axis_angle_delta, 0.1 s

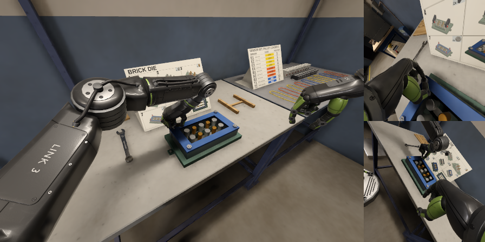R 401 -357 201, 0 0 -100, 50 87 0, 19, tips 15 23 124, 15 71 126, 7 43 74, -10 40 66, -21 40 60. L 524 34 74, -2 2 -100, 0 -100 -2, 5, tips 18 -32 106, 19 -60 108, 7 -45 63, -10 -42 56, -22 -41 51. Base. Camera 108 -3 439, 78 0 -62, 0 -100 0

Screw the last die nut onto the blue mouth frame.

right position: 0.0 0.0 0.0; rotation: -0.96 0.07 0.28 0.1; gripper: 1.9; thumb: 0.0 -0.1 0.0; index: 0.0 0.0 -0.1; middle: 0.0 0.0 0.0; ring: 0.0 0.0 0.0; little: 0.0 0.0 0.0
left position: 0.0 0.0 -0.3; rotation: 0.06 0.06 -1.00 1.0; gripper: 0.0; thumb: 0.0 -0.8 -0.4; index: 0.2 0.9 -0.5; middle: 0.0 0.0 0.0; ring: 0.0 0.1 0.0; little: 0.1 0.1 0.1
base: 0.0 0.0 0.0
